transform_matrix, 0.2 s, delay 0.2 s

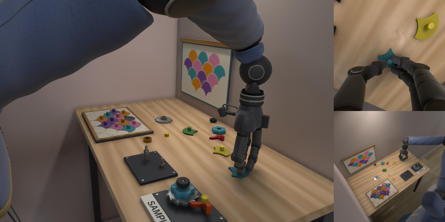R 739 -440 29, 0 0 -100, 91 41 0, 8, tips 0 -16 176, 15 15 178, -15 14 178. Base. Camera 224 -878 395, 49 81 -32, 86 -51 2
matrix: -0.412 0.911 -0.001 0.739 0.911 0.412 0.005 -0.440 0.005 0.001 -1.000 0.029; gripper: 0.008; thumb: 0.000 -0.016 0.176; index: 0.015 0.015 0.178; middle: -0.015 0.014 0.178
base: 0.000 0.000 0.000

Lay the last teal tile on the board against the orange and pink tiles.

matrix: -0.423 0.906 -0.002 0.739 0.906 0.423 0.005 -0.437 0.005 0.000 -1.000 0.045; gripper: 0.000; thumb: 0.000 -0.013 0.175; index: 0.015 0.011 0.177; middle: -0.015 0.013 0.177
